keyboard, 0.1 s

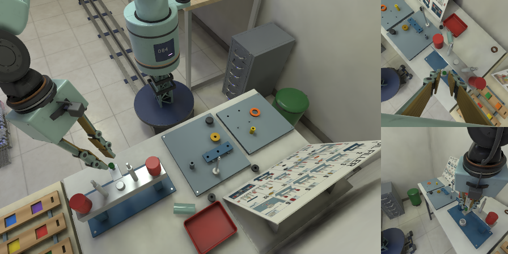R -246 567 273, 27 96 -9, -34 0 -94, 26. Base. Camera 764, 0 83 56, 100 0 0

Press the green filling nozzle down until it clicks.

> d2 s1 i1 j3
